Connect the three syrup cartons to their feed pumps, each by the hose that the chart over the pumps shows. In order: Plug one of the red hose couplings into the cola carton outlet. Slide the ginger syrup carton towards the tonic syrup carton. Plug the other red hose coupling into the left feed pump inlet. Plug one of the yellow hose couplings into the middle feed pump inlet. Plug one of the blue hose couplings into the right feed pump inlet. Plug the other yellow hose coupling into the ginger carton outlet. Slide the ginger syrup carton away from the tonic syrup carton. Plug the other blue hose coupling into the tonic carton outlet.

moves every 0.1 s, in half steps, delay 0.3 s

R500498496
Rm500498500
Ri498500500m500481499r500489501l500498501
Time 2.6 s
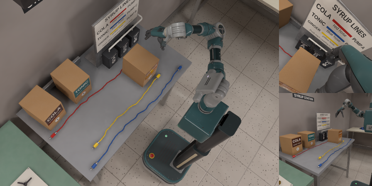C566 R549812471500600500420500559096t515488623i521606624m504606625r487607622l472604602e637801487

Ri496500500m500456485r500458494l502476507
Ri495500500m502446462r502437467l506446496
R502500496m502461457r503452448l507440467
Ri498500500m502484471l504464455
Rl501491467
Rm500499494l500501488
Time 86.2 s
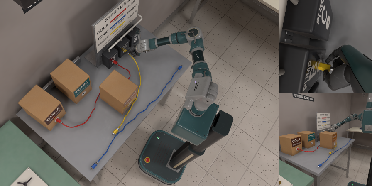C566 R511898507418557493545570555004t511545618i513584625m507545562r490543556l478542551e611815487

R546458495502508498500t502483504i501493500m500500506
R563454487506518495500t501493502i501493500m500499505r500499503l500500503
R566468479507526491500i501495500m499499504r500500502
R563484473509530489500r500500502l500500502
R559492471509534489500r500500502
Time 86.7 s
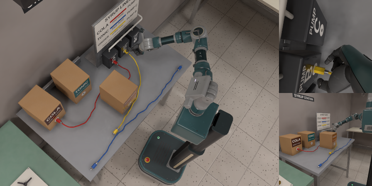C566 R521891508419559500550568553025t515521624i514577625m507544571r490540562l479539556e622812486

R559494471509534489500t500499500m500500501r500500502l500500502
R559494471509534487500e504496498
R559496471506536485500r500501501e498496500
R559496471506536485500e494496501
R559498471506534485500
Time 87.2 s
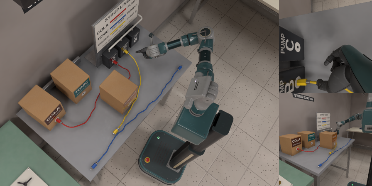C566 R537889503428565525569559542023t515520624i515575625m506543574r490540565l478539559e628812486

R559500471504534485500
R559500471504536485500
R559502471504536485500
R559504471502534484500
R559506473502534484500
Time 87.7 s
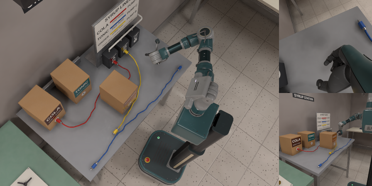C566 R556888496452572551587546516024t515520624i515575625m506543574r490540566l478539559e626812486

R559508473502536484500
R562510475500536484500
R562510475500534486500
R562514477498534486500e504502500
R564518477498534484500e504502500
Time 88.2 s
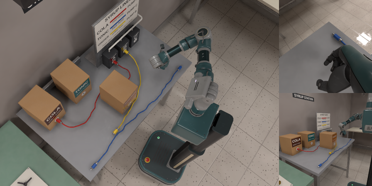C566 R572890491479575563593534490024t515520624i515575625m506543574r490540566l478539559e625813486

R566520477498534484500e508508499
R566524479496534484500e516510498
R568526480496536486500
R568530480496534486500
R557528484497528488500
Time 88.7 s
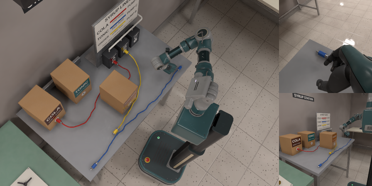C566 R590895485511577563589521460024t515520624i515575625m506543574r490540566l478539559e626815486

R543522487497520492500
R523512491498510496500
hold
hold
hold
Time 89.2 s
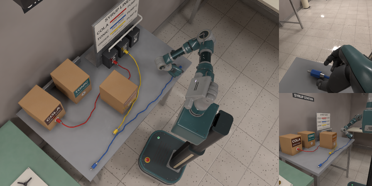C566 R606902482534576555578510438024t515520624i515575625m506543574r490540566l478539559e630817485

hold
hold
R500500500
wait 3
R504512504500502500500t500501500i500499500
R509524511t501510498i501490498m500501499r500500499l501500499
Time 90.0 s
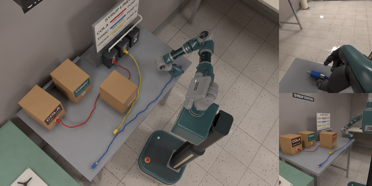C566 R606902482534576555578510438024t515520624i515575625m506543574r490540566l478539559e630818485

R511528513t500502500i500497500m500501500r500500501l501500500
R511526509t500506499i500494499r499500500
R507524505502500500500t501517496i502483496m500500498r500500498l500500498
R504520502t500503500i500496500m500500501r499500500l500500501
R502510500t500493502i499507502r500500501l500500501
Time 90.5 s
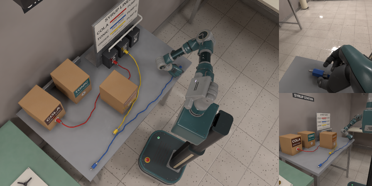C566 R608907484535576555577510437017t515524624i516570625m506544573r490540566l479539559e630819485

R502506500t498489502i498511502
Rt499493501i499510501
Rt500503500i499503501
Rt500508500i499501501
hold
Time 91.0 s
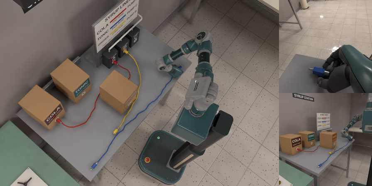C566 R608911485535576555577510437016t515523624i516564624m506544574r490540566l479539559e628820485

Rt500506500i499499501
Rt500502500
Rt501507498i500498499
Rt502520493i502486495m500500497r500500497l500500498
Rt503531486i504474488
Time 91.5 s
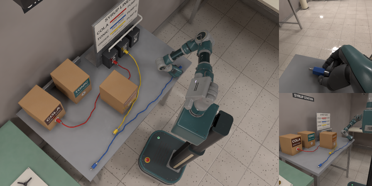C566 R609910485535576555577510437009t515529625i516563625m506544574r490540566l479539560e628820485

Rt503532486i505471487m500500497r500500497l501500497
Ri504471486m500500497r500500497
Rt504527488i503475489m500500497l501501498
Rt505531486i505473487m500500497r500500497l501501498
Rm500500497l500500498
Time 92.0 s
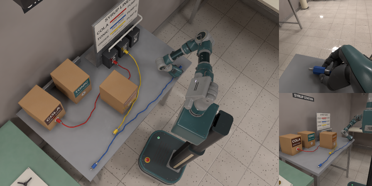C566 R609911485535576555577510437003t514534623i517561624m506544571r490540563l479539557e628820485

Rm500500497r500501497l500500498
Rm500500497l500500498
hold
Rm500501497r500501498l500501498
hold
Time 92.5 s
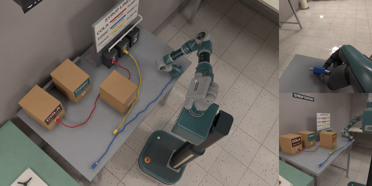C566 R609911485535576555577510437002t514535623i516560623m506544566r490541559l479540553e628820485

hold
Rt505531485r499501499l500501499
hold
hold
hold
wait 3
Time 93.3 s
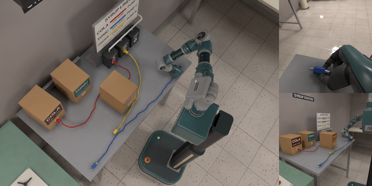C566 R609911485535576555577510437003t514534624i516560623m506545563r490543556l478542551e628820485

hold
hold
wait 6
R500484498
R496466498500498502500
R481450508501490506500t505529487i505476489r500501500
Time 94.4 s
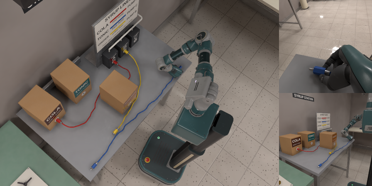C566 R609911485535576555577510437004t514534624i516560623m506545563r490543556l478542551e628820485

R464444518503478508500t504521492i503483494m500500499r500501499
R449448526505470510500t503514495i502490497
R439460531505468511500t503517494i502486495
R435468535504466514500t503515495i502486495
R436472537504464514500m500500501
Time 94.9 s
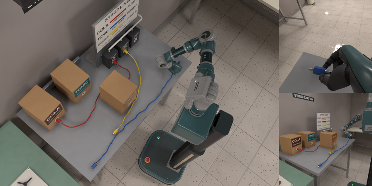C566 R603900489525577559583514447004t514534624i516561624m506545562r490543555l478542550e633817485

R434476537504464514500t503513496i502488496
R433482535504464514500t502515495i502486495
R435486535502464514500t502514496i502488496
R439490535500466514500t502517494i502485495
R445496534500466514500t503521492i503482493
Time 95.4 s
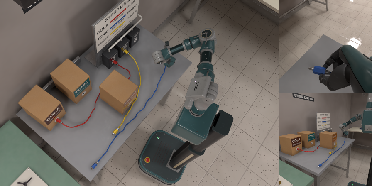C566 R583892499494576565593527477005t514533624i516561624m506545562r490543555l478542550e631815485

R449500532500464514500t503524490i504478491
R453504529500464514500t504527489i505475489r500500501
R457506529498464514500t504529487i505472487
R461508528497464512500t505531486i506471486
R465508526497464512500
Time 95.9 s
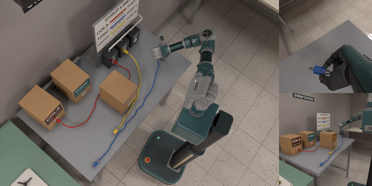C566 R566891509464574557592539508004t514534623i516561624m506545562r490543555l478542550e632815485

R467508526496466515500
R470510523494466515500
R474510523493464513500
R474510523493464513500
R476512521493464513500
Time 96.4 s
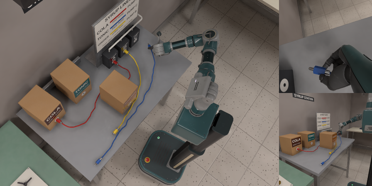C566 R554894516439569538579550535004t514534624i516561624m506545562r490543556l478542550e636815484

R478514521493464511500
R478514523491466509500
R476514523491468509500e485496508
R476512521495480507500
R476506519500492504500
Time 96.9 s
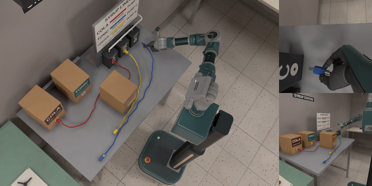C566 R546897522423564510558561554004t514534624i516561624m506545562r490543556l478542550e640816483

R487504509t504528488i505474488r500500499
Rt503520493i503481493m500500499
Rt502513496i502488496
R502498496
Rm500500501
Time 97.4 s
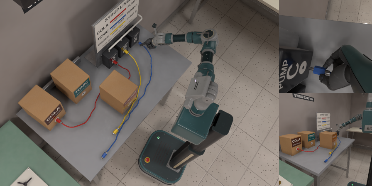C566 R540900527420560498548565559004t514534624i516561624m506545562r490543556l478542550e634815484

hold
R496498498496500496500
R484496504491498489500
R480494504491496489500
hold
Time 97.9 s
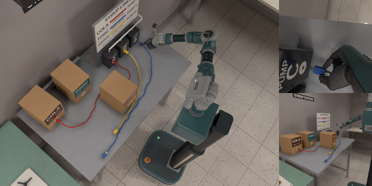C566 R541900527421561498548565559005t514533624i516561624m506545562r490543555l478542550e634815484

R500496496500500498500
hold
R502498496
hold
hold
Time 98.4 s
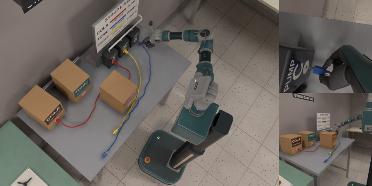C566 R538899528425565494552565556005t514533624i516561624m506545562r490543555l478542550e629815485

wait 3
R502498496
hold
R498496498
R494496503
R490498505
R490498505
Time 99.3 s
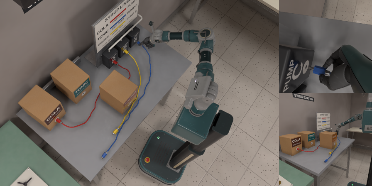C566 R538900527424565494551565556005t514533624i516561624m506545562r490543555l478542550e629815485

R490496505500498500500
R490496505
R489494505500498500500
R484492504t503517494i503484494
R488494503t504520493i503481493
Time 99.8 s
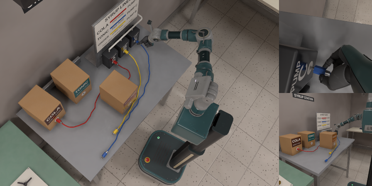C566 R535899530425565493551565556004t513534624i516561624m506545562r490543555l478542550e626815486

Rt505523491i504477491
Rt506526489i505474488
Rt506528487i506471486
Rt506529487i506470485
Rt505528487i506470485
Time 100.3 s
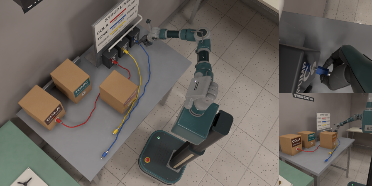C566 R534899531425566493551565557003t512535623i515562624m506545562r490543555l478542550e624815486

hold
R496496496
hold
hold
hold
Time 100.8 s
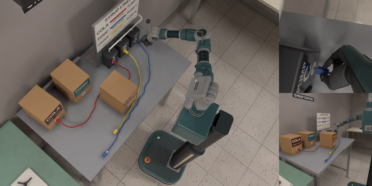C566 R534899531425566493551565556000t513537623i516560624m506545562r490543555l478542550e624815486

hold
hold
hold
R485488496
R475480497t507539478i509460475
R470478501t508541475i510458472
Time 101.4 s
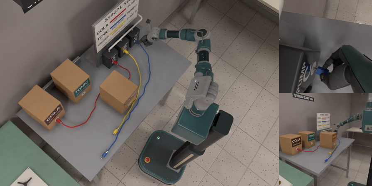C566 R534899531425566493551565556001t514537623i516560624m506545562r490543555l478542550e624815486

R466482506i510457471
R469488507t507536477i511452468
R475490507t507531481i512448466
R479490506502498504500t509532478i512448471
hold
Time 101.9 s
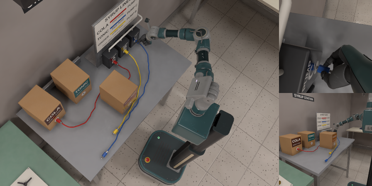C566 R532898531426567493552564556000t513544621i515568625m506545563r490543555l478542550e622815486

hold
hold
hold
R484490500t510529480i512445471
R483488496
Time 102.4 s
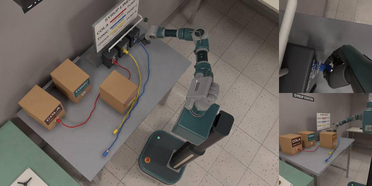C566 R530897531426567493553564556000t511548618i514573625m506545563r490543555l478542550e620815486

R476486501e488494501
R470484503e480494502
R474486503e482496504
hold
hold
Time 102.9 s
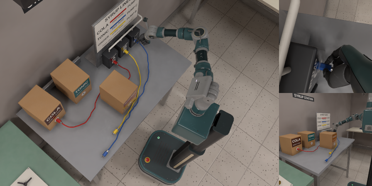C566 R529897532426567493553564556000t512550618i514575625m506545563r490543555l478542550e619814487

hold
R488492499
R496496496t508520488i509453483
R502504502t502507497i502483498
R507510505t499500500i500501500
Rt500501499i500504500
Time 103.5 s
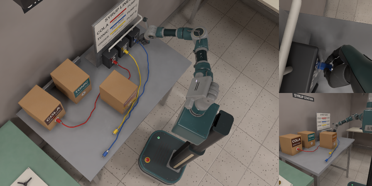C566 R529897531426567493553564556000t512551617i514577625m506545563r490543555l478542550e618814487

R502508502t500501498i500504499
Rt501501499i500504500
Rt501495501i500505500m500499502r500499501l500499501
Rt503482504i500502501m500499506r500499502l500499503
Rt505474504i501499500m500498507r500499505l501497504
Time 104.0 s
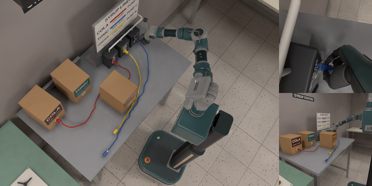C566 R529898532425566492551565557001t510545619i514579625m506545563r490543555l478542550e619814487

Rt504478503i501497500m500499507r500499504l501499505
Rt502491502i501496500m500500505r500499506
R501496494i500496500m500501504r500499505l500500502
R503496494i500496500r500499504l500500502
Rt500501500i500496500r500500502
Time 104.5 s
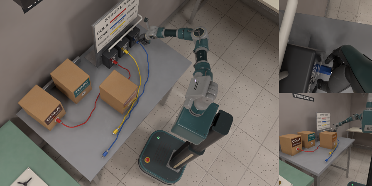C566 R530898533425566493551565557027t515519623i514580625m506543571r490541561l478539555e620814487

Rl500500502
Rr500500501
Rl501500501
R504490496l501500501
R512476497
R520458498
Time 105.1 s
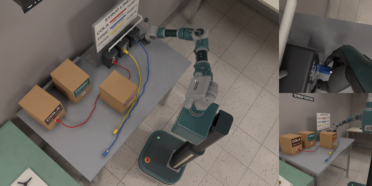C566 R530898532425566493551565557024t515520624i515574625m506544574r490540566l478539559e621814487

R524440497
R520424498
R512414499
R504410498
R502410498
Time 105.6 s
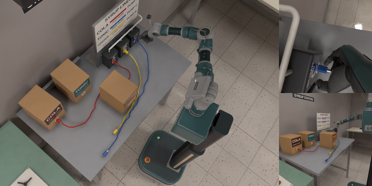C566 R534888533425566493551564557024t515520624i515574625m506544574r490540566l479539560e627812486

R500408496
R500406496498500500500
R500406496e500480498
R500406498e498478498
R500416498e498484498
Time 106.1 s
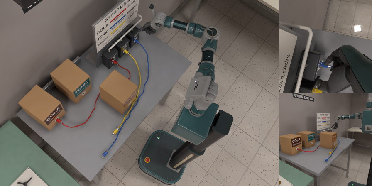C566 R535863533425566493551564557024t515520624i515574625m506544574r490540566l479539560e633809484

R502434496e492486501
R500456496
hold
hold
hold
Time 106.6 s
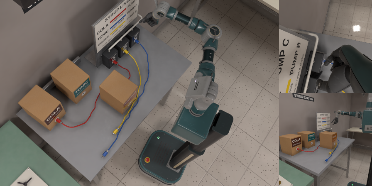C566 R535842533425566492551565557024t515520624i515574625m506544574r490540566l479539560e633805484

hold
R502498496
hold
R500498498
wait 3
B499501499
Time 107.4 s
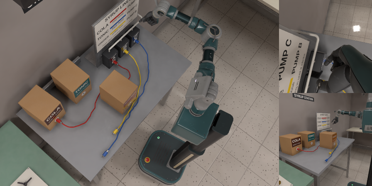C566 R535841533425566492551565557024t515520624i515574625m506544574r490540566l479539560e632804484

B498507495
B496517491
B493527486
B491536481
B489543477
B488550474
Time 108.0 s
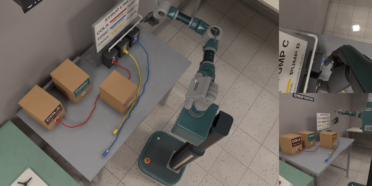C566 R537841532425566493552565556024t515520624i515574625m506544574r490540566l479539560e633804481

B487555471
B487560468
B486563466
B485566465
B485567464
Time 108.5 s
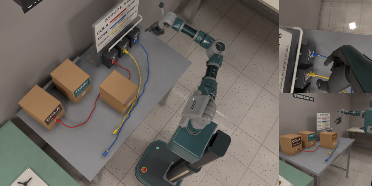C566 R546841512425566500557565551024t515520624i515574625m506544574r490540566l479539560e638804454

B485566464
B485565465
B485562467
B486559469
B488553472
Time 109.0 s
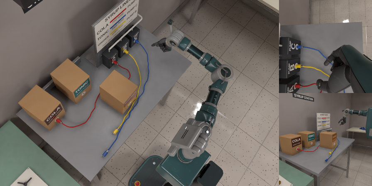C566 R557840481425566511563565542024t515520624i515574625m506544574r490540566l479539560e639804406

B489547475
B490540478
B492533482
B494524487
B496515492
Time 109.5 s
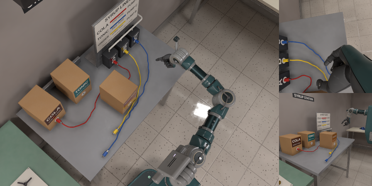C566 R562841457427566519568565535024t515520624i515574625m506544574r490540566l479539560e636804375

hold
hold
hold
hold
hold
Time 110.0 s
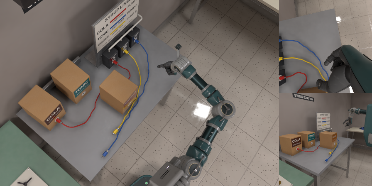C566 R563841449428566522569565532024t515520624i515574625m506544574r490540566l479539560e634804366

hold
hold
hold
hold
R500504496
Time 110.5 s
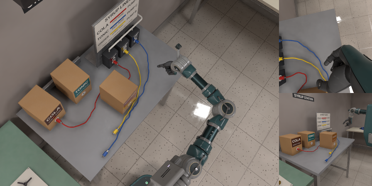C566 R563841449428566522569565533024t515520624i515574625m506544574r490540566l479539560e634804367

R500514496e500518500
R500528496e498532500
R500538496e498544500
R500544496e500548500
R500554496e500550500
